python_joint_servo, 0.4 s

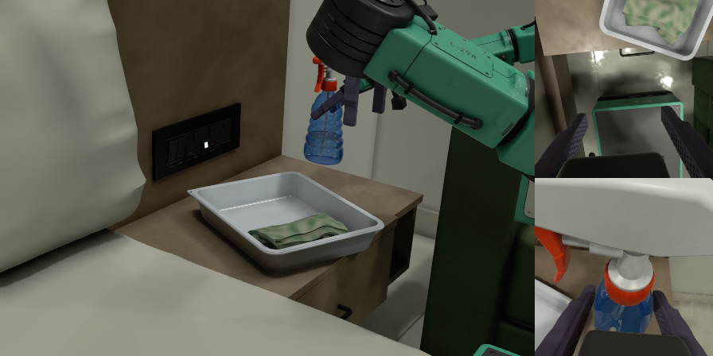R joints 98 60 -115 90 57 -36 52, 666 -330 178, 72 0 -70, 0 -100 0, 61. L joints 118 32 -87 112 119 -98 83, 388 41 315, 0 0 -100, 0 -100 0, 80. Torso joints 350. Camera -94 1007 624, 52 -77 -37, -82 -57 5
right.servo_j([1.702, 1.042, -2.001, 1.574, 0.998, -0.622, 0.913])
right.gripper.move(0.061)
left.servo_j([2.060, 0.566, -1.510, 1.960, 2.079, -1.704, 1.441])
left.gripper.move(0.080)
torso.move(0.350)

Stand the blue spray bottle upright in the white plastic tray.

right.servo_j([1.721, 1.060, -2.001, 1.600, 0.999, -0.634, 0.911])
right.gripper.move(0.051)
left.servo_j([2.062, 0.567, -1.509, 1.960, 2.080, -1.705, 1.441])
